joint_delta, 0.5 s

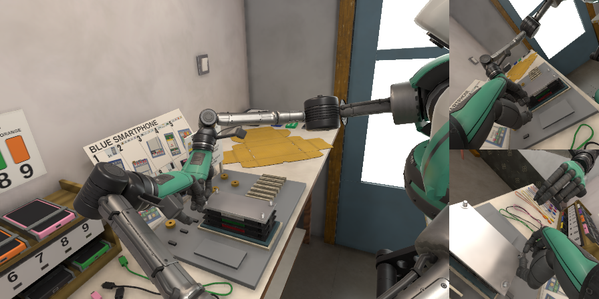R joints 82 5 -68 48 100 -76 -64, 569 70 96, 1 4 -100, -18 98 3, 3, tips 18 33 106, 19 58 108, 7 45 63, -10 43 56, -22 42 51. L joints 54 47 -28 84 111 -90 -64, 505 201 166, 0 -35 -94, 1 94 -35, 17, tips 15 -31 125, 23 -63 125, 6 -63 125, -10 -41 66, -21 -39 59. Torso joints 259. Base. Camera 198 558 494, 47 -79 -38, -87 -48 -9

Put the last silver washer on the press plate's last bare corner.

R498507501510499500502497t500504498i501495498m500500500r500500500l501500500 L500500500501500500500501t500500500i500500500m500501500r500501499l500500500 B500500500
